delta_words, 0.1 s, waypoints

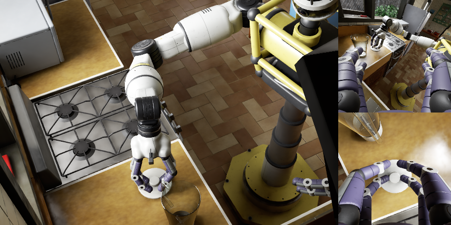R -107 1536 880, 2 93 -37, -100 0 -7, 18, tips 29 -24 231, 29 19 230, -29 32 234, -29 -32 234. L 423 1196 783, -79 29 55, 47 -28 83, 202, tips 29 117 235, 29 -117 234, -29 -117 234, -29 117 234. Camera 1584, -3 78 63, 100 3 0

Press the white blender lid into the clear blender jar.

R down 2 tipaway 0 close 4t500501499i500498499m500485495r500515495 L right 0
